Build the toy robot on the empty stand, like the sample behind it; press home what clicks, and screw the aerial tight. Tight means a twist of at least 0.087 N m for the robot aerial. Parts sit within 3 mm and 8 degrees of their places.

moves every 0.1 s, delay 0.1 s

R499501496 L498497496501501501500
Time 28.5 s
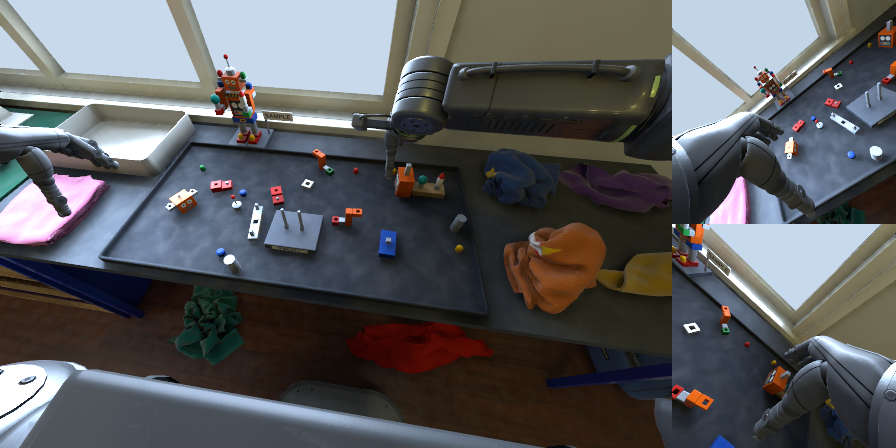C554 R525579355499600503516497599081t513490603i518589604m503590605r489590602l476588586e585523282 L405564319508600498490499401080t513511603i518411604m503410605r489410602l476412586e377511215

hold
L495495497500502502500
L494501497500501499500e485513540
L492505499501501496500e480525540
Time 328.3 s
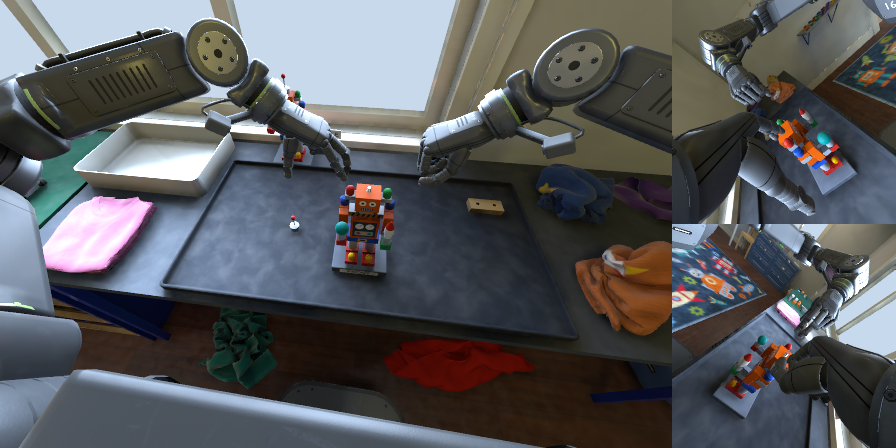C552 R535567329491600501401491512000t529555586i517535553m504534553r492531550l482532546e610533273 L488567335509600499401509512080t513510603i520413605m505411605r492467555l482468550e397536305

L493513506500487501500t500484501i500510500m500512500e492499493
L488526510500478502500t500487500m500512500
L483543516500468502500t500488500i500506499m500512500
L478558521500459503500t500493500i500511500m500512500
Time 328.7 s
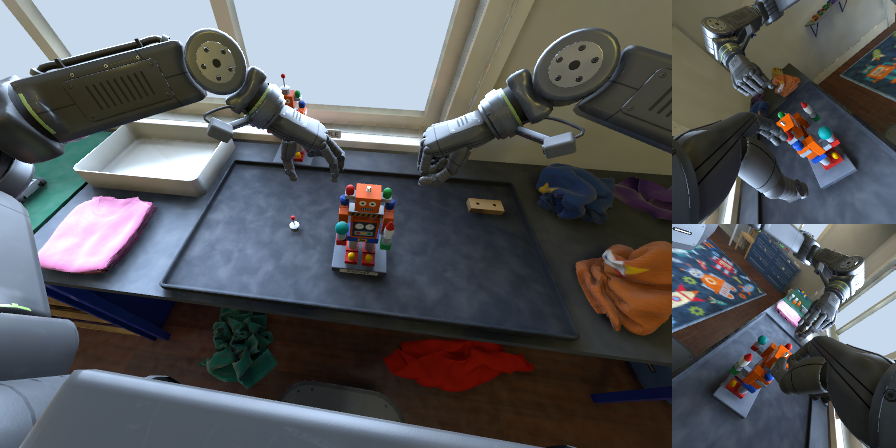C552 R535567329491600501401491512000t529555586i517535553m504534553r492531550l482532546e610533273 L486572337507600500400507497055t513493604i520425606m505426605r492467555l482468550e394536302

L475569524500453503500t500492500i500502500m500501500
L474575525500450503500t501479497i500507500m500506499r500499498l500499498
L474578525499450502500t500499500i500503500m500502500r500499500l500499500
L475579524499451502500t501492498i500508499m500508499l500500499
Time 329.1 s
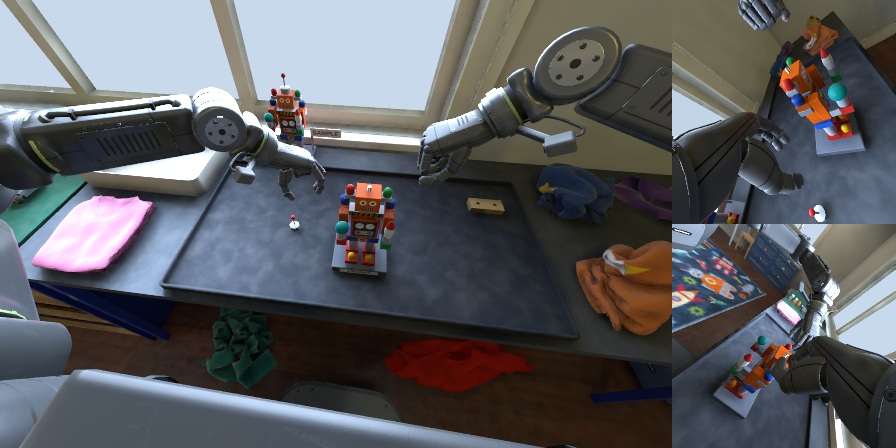C552 R535567329491600501401491512000t529555586i517535553m504534553r492531550l482532546e611533273 L479592345503600501413503450032t513478604i520433606m505434605r492466554l482467549e391541299

L477575522499454502500t499509501i500501500m500500501r500500501l500500501e509530509
L480567519499460502500
L484554516500468501500
L488541511500477501500m500499500
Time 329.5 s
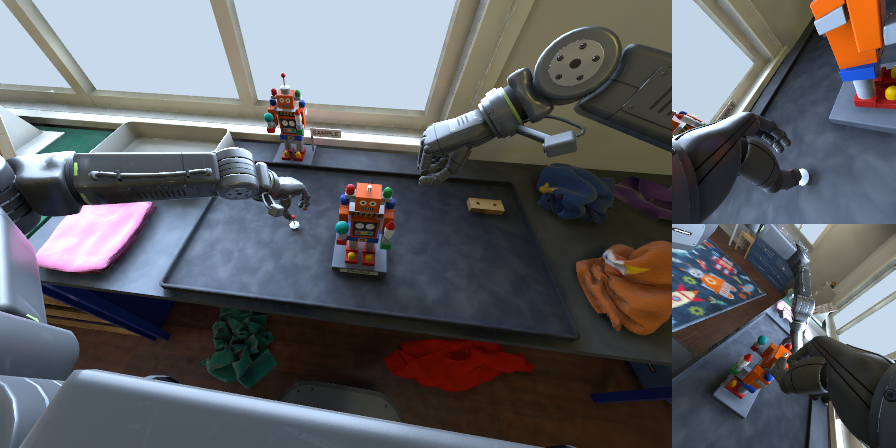C552 R535567329492600501401491512000t529555586i517535553m504534553r492531550l482532546e610533273 L472615352501600500445500416035t512484604i520435605m505436606r492466555l482467550e393550301

L492528507501485501500
L496517503
L498509502
L499504501500498500500
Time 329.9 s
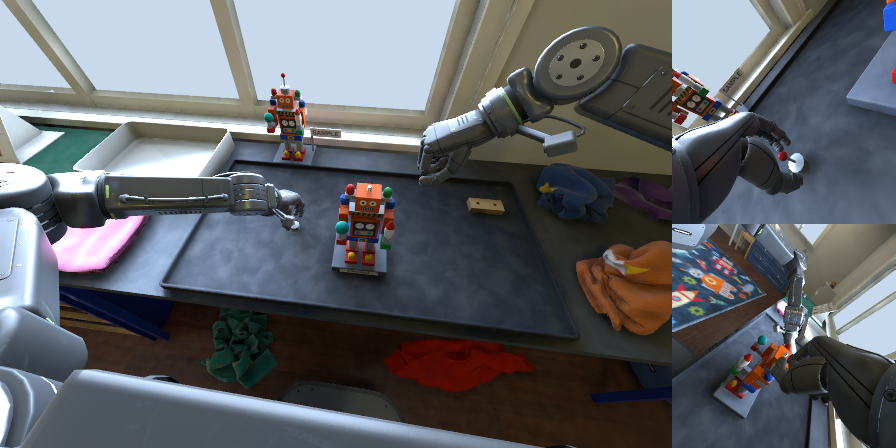C552 R535567329492600501401491512000t529555586i517535553m504534553r492531550l482532546e610533273 L469624354500600500460500408037t512485604i520435606m505435606r492466555l482467550e395554302

hold
L500500499
hold
hold
L500503499
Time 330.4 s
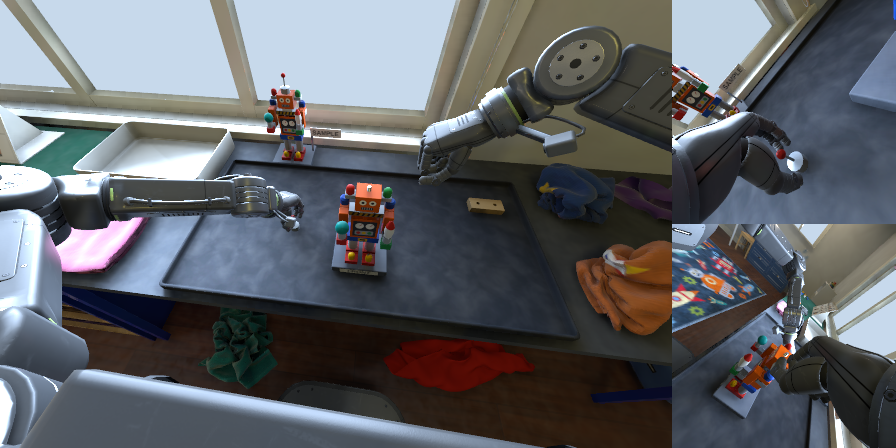C552 R535567329491600501401491512000t529555586i517535553m504534553r492531550l482532546e610533273 L469625355500600500461500408037t512485604i520435606m505435606r492466555l482467550e395555303

L501508499
L500512499
L500512499t500497500i500503500m500503500
L500509499t500491500i500509500m500509500
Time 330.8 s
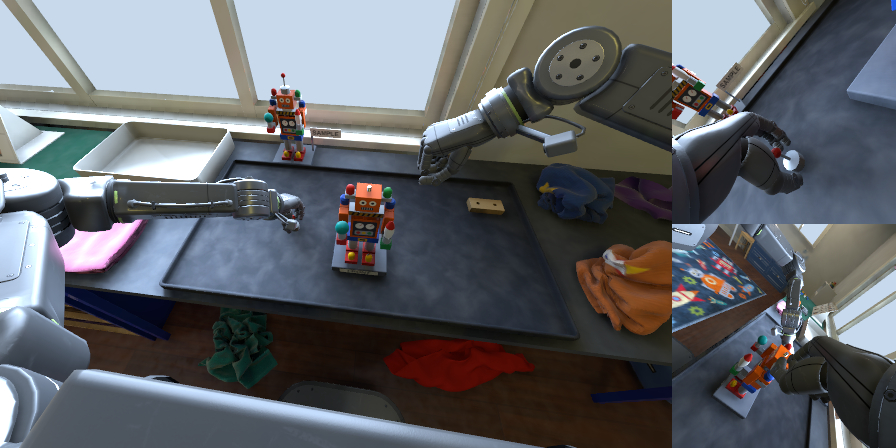C552 R535567329491600501401491512000t529555586i517535553m504534553r492531550l482532546e610533273 L469628355500600500461500408037t512485605i520436606m505436605r492466555l482467550e395556303

Lt500488500i500512500m500512500
Lt501497499i500502499m500502499
Lt501492498i500504499m500503498r500500499l501500499
Lt501488497i499505499m500504498r500500497l501500498
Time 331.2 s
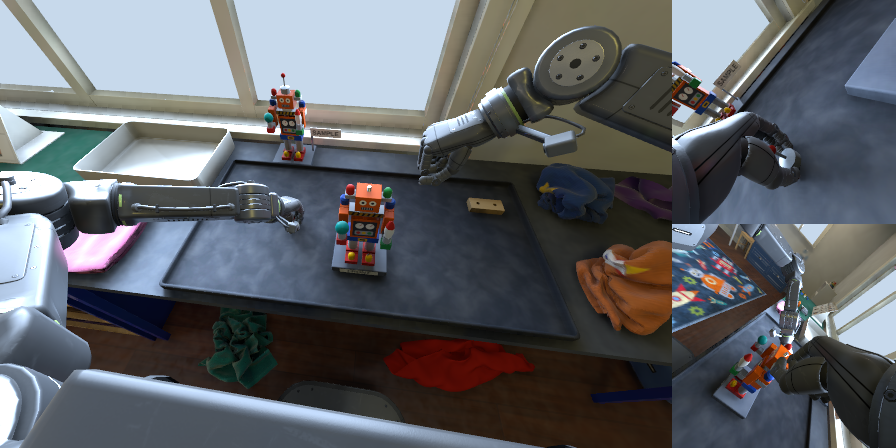C552 R535567329491600501401491512000t529555586i517535553m504534553r492531550l482532546e610533273 L469629355500600500461500408022t513478604i520443605m505443605r492466555l482467550e396557303

L500498500i499506499
L500491499m500505499l500500498
L500480499i499507498m500506498r500500498l500500498
L502461498r500500498e497478500
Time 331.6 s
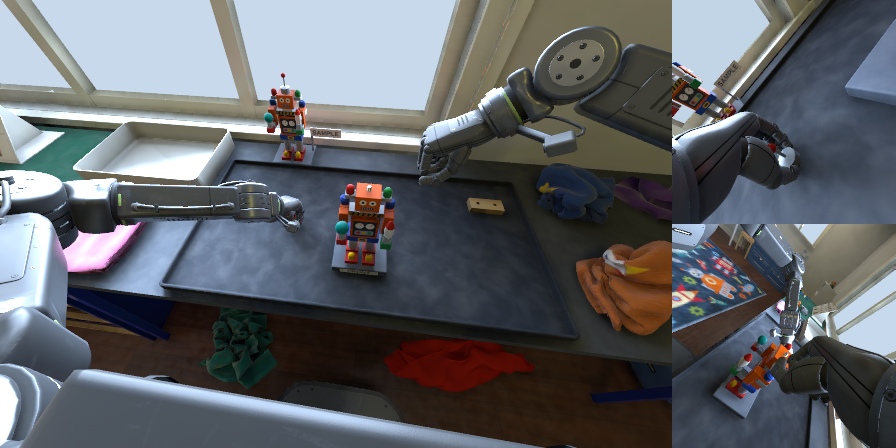C552 R535567329491600501401491512000t529555586i517535553m504534553r492531550l482532546e610533273 L469627355500600500461500408020t512476604i520443605m505444605r492466552l482467547e395556303

L505442497500499500500r500500498l500500498
L512425494500498500500
L518416491500497500500t501489497r500500498l500499498
L526414486500496500500
